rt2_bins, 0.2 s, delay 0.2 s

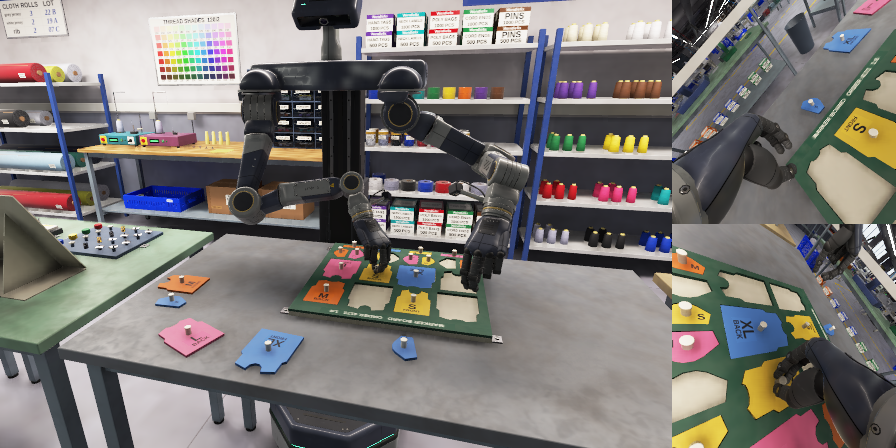R 243 185 34, -1 -2 -100, 71 70 -2, 4, tips 15 35 125, 24 54 125, 6 54 125, -10 41 59, -21 41 53. L 433 420 116, 0 -1 -100, -94 34 0, 22, tips 15 -28 125, 24 -65 125, 6 -66 126, -10 -40 66, -22 -39 59. Base. Camera 1248 338 513, -91 -25 -33, -26 97 -1

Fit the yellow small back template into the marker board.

0 128 128 128 128 128 128 246 128 122 130 129 131 128 127 130 128 128 127 129 128 128 128 128 128 128 128 128 128 197 128 128 128 128 128 128 128 128 128 128 128 128 128 128 128 128 128 128
